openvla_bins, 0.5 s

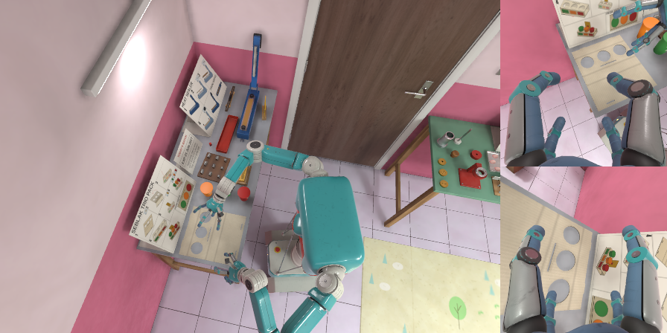R -217 265 1518, -49 81 32, -81 -56 18, 126, tips 0 -73 123, 72 0 123, 0 72 123, -72 0 123. L -104 436 1333, -59 0 81, -1 -100 0, 86, tips 0 50 124, 50 0 123, 0 -50 123, -50 0 123. Base. Camera 1625, 1 -46 -89

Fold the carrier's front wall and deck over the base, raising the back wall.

82 186 133 121 138 113 255 128 128 128 128 128 128 128 128 128 128 128 128 116 131 131 130 124 101 175 128 128 128 128 128 128 128 128 128 128 128 128 128 128 128
